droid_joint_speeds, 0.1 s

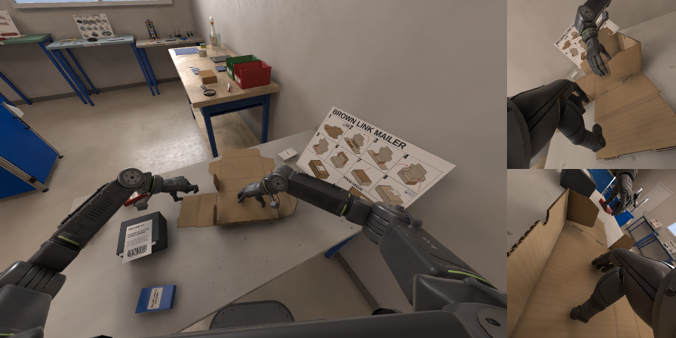R joints 47 31 -69 91 68 -51 -23, 491 -25 13, 2 2 -100, 31 95 3, 81, tips 13 -8 102, 18 90 104, 3 90 105, -10 89 102, -23 88 86. L joints 30 48 -36 85 101 -61 -66, 512 215 55, 8 -25 -97, -29 92 -26, 28, tips 13 -11 90, 13 -68 91, 5 -37 62, -8 -34 55, -18 -33 50. Torso joints 740. Base. Camera 129 -6 609, 68 -5 -74, -7 -100 0

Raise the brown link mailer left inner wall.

[0.00, -0.01, 0.00, -0.02, 0.01, 0.01, -0.02, 0.00, 0.000, 0.000, 0.000, 0.000, 0.000, 0.000, 0.000, 0.000, 0.000, 0.000, 0.000, 0.000, 0.000, 0.000, 0.000, -0.22, -0.06, -0.02, -0.30, 0.14, 0.09, -0.48, 0.65, 0.000, 0.000, 0.000, 0.000, 0.000, 0.000, 0.000, 0.000, 0.000, 0.000, 0.000, 0.000, 0.000, 0.000, 0.000, 0.003, 0.000, 0.000, 0.00]
